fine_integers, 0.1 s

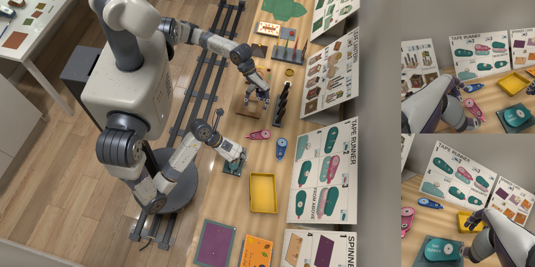R 407 -30 938, 24 12 -96, 92 -36 19, 41, tips 15 19 124, 23 75 125, 6 75 125, -10 40 66, -22 39 60. L 457 187 999, -1 -56 -83, -100 7 -3, 43, tips 15 -7 124, 15 -86 126, 6 -44 75, -10 -40 66, -21 -39 60. Base. Camera 344 -465 1942, -9 44 -89, 98 19 0
40682,-3032,93772,25191,17594,4203,4132,1528,1894,12411,2350,7514,12516,611,7538,12539,-983,4027,6604,-2167,3920,5975,45723,18690,99912,18080,-19579,5884,4283,1531,-699,12433,1526,-8611,12564,614,-4354,7464,-964,-3997,6586,-2118,-3879,5990,0,0,0

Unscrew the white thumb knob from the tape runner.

40837,-2008,91021,25574,17862,1758,4130,1534,1866,12415,2349,7531,12519,609,7544,12492,-989,4035,6544,-2121,3914,5895,45709,18694,99891,18072,-19572,5887,4283,1528,-708,12434,1547,-8654,12489,614,-4423,7417,-950,-4012,6623,-2095,-3881,5999,2,10,-2
